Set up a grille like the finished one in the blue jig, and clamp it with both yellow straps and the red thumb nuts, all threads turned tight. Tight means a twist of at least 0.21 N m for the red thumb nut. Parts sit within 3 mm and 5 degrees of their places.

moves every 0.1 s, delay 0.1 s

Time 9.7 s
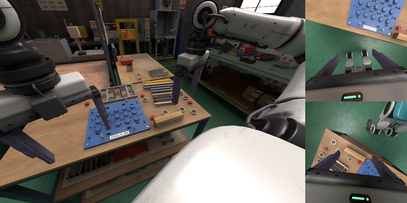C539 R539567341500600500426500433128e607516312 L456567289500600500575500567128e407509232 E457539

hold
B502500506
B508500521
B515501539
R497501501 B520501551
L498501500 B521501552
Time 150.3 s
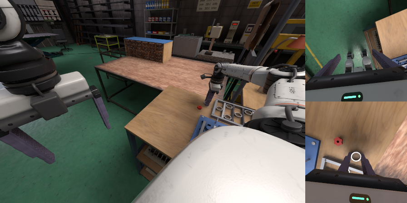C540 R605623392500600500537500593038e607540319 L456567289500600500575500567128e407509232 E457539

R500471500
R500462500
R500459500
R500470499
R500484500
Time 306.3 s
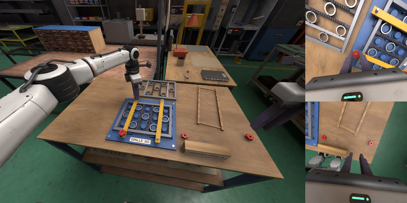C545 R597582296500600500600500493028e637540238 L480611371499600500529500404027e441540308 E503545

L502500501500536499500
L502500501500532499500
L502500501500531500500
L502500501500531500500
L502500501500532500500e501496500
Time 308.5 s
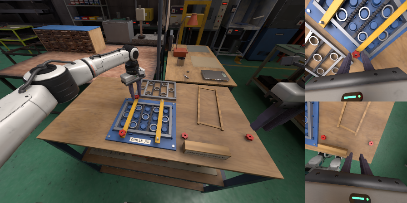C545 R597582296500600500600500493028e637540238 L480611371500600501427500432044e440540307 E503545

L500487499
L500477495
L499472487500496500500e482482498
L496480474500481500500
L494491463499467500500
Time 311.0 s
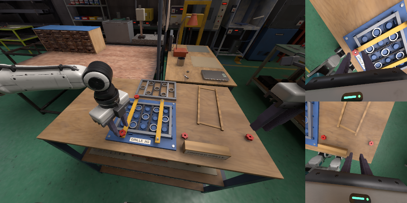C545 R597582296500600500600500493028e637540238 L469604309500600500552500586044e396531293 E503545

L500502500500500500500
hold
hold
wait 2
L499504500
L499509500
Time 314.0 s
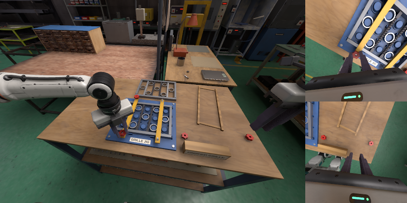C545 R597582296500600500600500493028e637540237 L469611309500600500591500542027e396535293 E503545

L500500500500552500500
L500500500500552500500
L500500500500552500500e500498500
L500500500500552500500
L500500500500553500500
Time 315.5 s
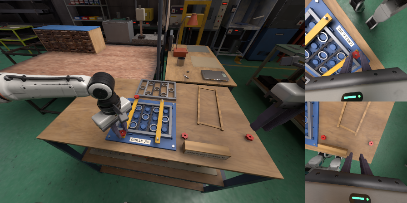C545 R597582296500600500600500493028e637540237 L469611309500600500432500427027e396535293 E503545

L500499500500531500500e500498500
L500499500500530500500
L500500500500499500500
hold
hold
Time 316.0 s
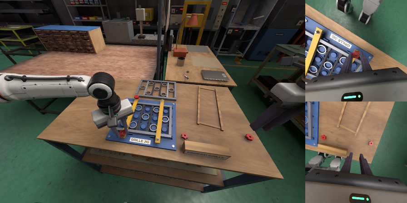C545 R597582296500600500600500493028e637540237 L469611309500600500415500447028e396535293 E503545

hold
hold
L500500500500501500511
hold
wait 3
L500496500
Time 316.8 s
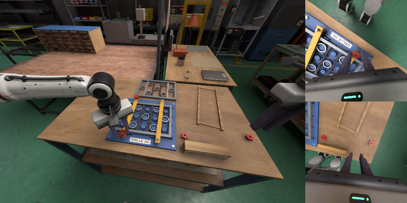C545 R597582296500600500600500493028e637540237 L469611309500600500415500447038e396536293 E503545

L500491500
L500481500
L499471499
L497461500500496500500
L493454499500492500500
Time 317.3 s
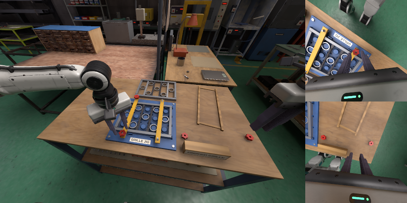C545 R597582296500600500600500493028e637540237 L468599309500600500417500445038e395530292 E503545

L483455498500487500500e488479486
L472462497499484500500e481483479
L461475495499482500500
L454489494500482501500
L450498494500482501500
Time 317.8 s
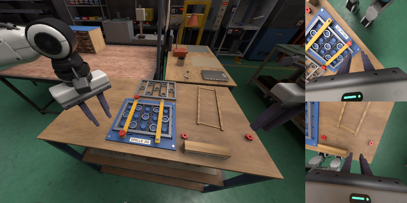C545 R597582296500600500600500493028e637540237 L454582308501600500434500425038e386524283 E503545

L449500494500482500500
L449501494499482500500
L449501494499482501500
L449500494500483501500
L449500494500483501500
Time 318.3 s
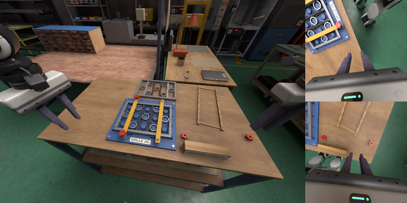C545 R597582296500600500600500493028e637540237 L427582305501600500463500407038e371531261 E503545

L450500495500486501500
L452500495500490501500
L464500496500494501500
L481501497
L493501500
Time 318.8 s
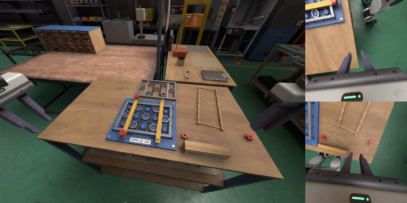C545 R597582296500600500600500493028e638540237 L403582303500600500482500402038e365536242 E503545

hold
hold
hold
B494500506
B482500519
R499499499 L499499498 B466499535
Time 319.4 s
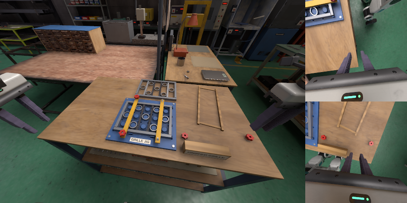C545 R597582295500600500600500493028e637540237 L402582303500600500481500402038e365536241 E503545

L498499496 B454498547
B447497554
B446497556
R500500501 B450498551
B460499541
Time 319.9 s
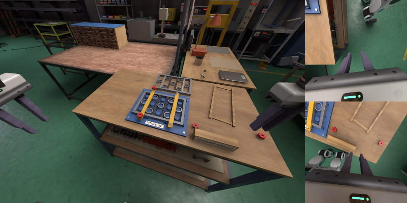C545 R597582296500600500600500493028e637540238 L402582303500600500481500402038e365537241 E503545

B475499526
R501501501 B493499512
R502502501 L502501503 B511500514
R501502502 B528501528
B540502543
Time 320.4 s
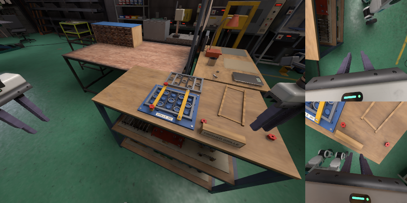C545 R597582296500600501600500493028e637540238 L402582303500600501481501402038e364537242 E503545

B542502546
R500500501 B533501537
L500499498 B516500519
hold
L501498498
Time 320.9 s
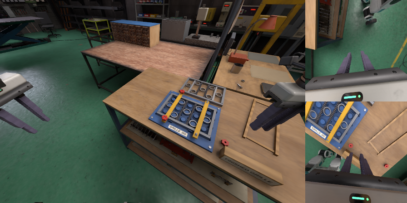C545 R597582296500600499600500493028e637540237 L402582302500600500481500402038e365536240 E503545

hold
R500501501
hold
hold
hold
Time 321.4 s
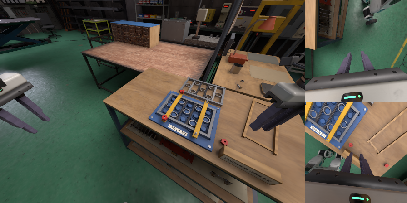C545 R597582296500600500600500493028e637540238 L402582303500600500481500402038e365536242 E503545

hold
E495500
E474500
E442500
E408500
E384500
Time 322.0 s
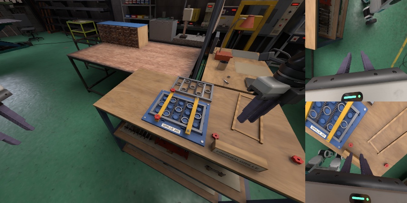C545 R587582309500600500600500507028e635540257 L393582288500600500495500400038e364536222 E495545

E375500
E383500
E407500
E442500
hold
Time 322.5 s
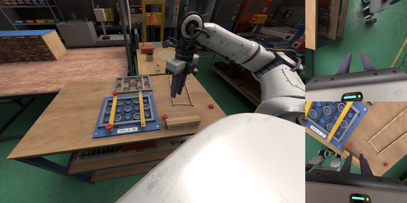C545 R528582343500600500579500562028e597540327 L379582217500600500552500415038e393536146 E461545

hold
hold
hold
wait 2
R505501502500500500518
R511502504500499500500
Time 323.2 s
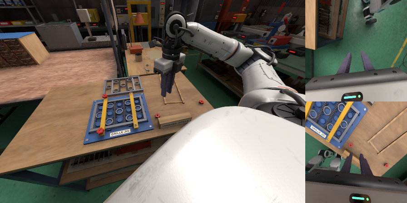C545 R521582344500600500575500567028e591540333 L381582209500600500558500418038e398536140 E457545

R520503507500496500500
R529505511500492500500
R538507514500484500500
R545508517500476500500
R548508518500472500500
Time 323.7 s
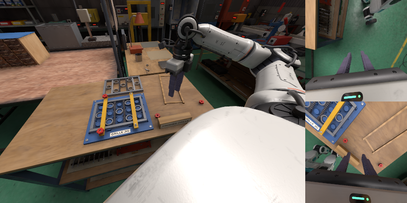C545 R534584349500600500565500576046e602538325 L381582209500600500558500418038e398536139 E457545

R548508518500470500500
R548508518500470500500
R548508518501470500500
R548509518501470500500e515495477
R547510518500470499500
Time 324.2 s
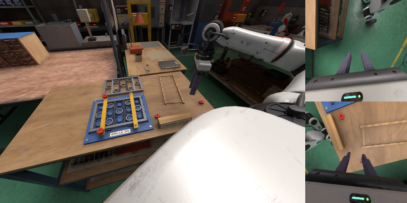C545 R560589358499600499516501599046e616532308 L381582209500600500558500418038e398536139 E457545

R545515517500472499500
R542522515501475499500
R532530512501483500500
R521536508500492500500
R510531504
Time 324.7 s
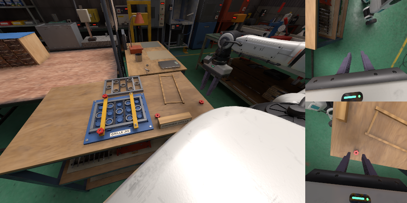C545 R583599366500600500471500596046e620530300 L381582209500600500558500418038e398536140 E457545

R502522501501499499500
R499512500
R499505500
hold
hold
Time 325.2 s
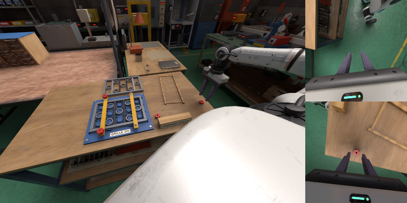C545 R586610367500600500468500595046e619530301 L381582209500600500558500418038e398536139 E457545

hold
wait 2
R499503500500502500500
R499506500500504500500
R499509500500509500500
R499511500500513500500e500504501
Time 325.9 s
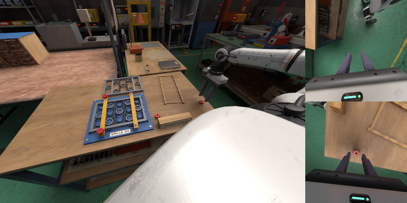C545 R585612367500600500473500596046e619530301 L381582209500600500558500418038e398536139 E457545

R499514500500516500500
R499516501500516500500
R500515500500510500500
R500513500
R501508500
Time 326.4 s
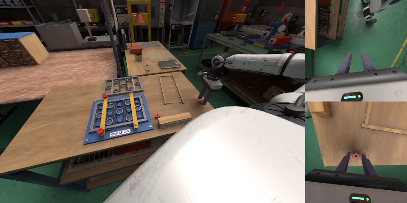C545 R585619367500600500496500600046e618531303 L381582209500600500558500418038e398536139 E457545

R501504500500500500500
R500501500
R499500500500500500460
R500500500500500500460
R500500500500500500460
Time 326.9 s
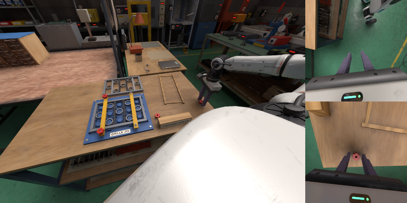C545 R585621367500600500496500600046e618531303 L381582209500600500558500418038e398536140 E457545

R500500500500500500460
R500500500500500500473
hold
R500499500
R500495500
R500489500
R500480500
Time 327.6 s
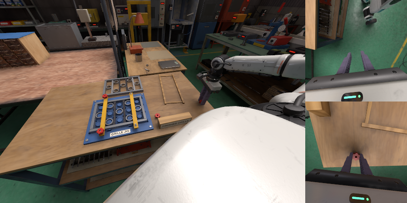C545 R585620367500600500496500600027e618531303 L381582209500600500558500418038e398536139 E457545

R498471500500499500500
R487464501500495500500
R475463503500489500500
R461475505499482500500
R450489505499475500500
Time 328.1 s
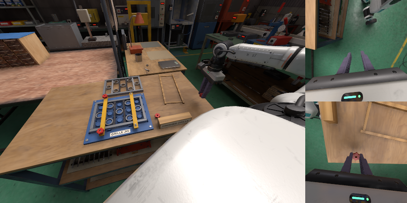C545 R580604368500600500488500599027e618530303 L381582209500600500558500418038e398536140 E457545

R445497506500470500500
R445500506500467500500
R445500506500466500500
R445500506500466500500
R445500507500466501500
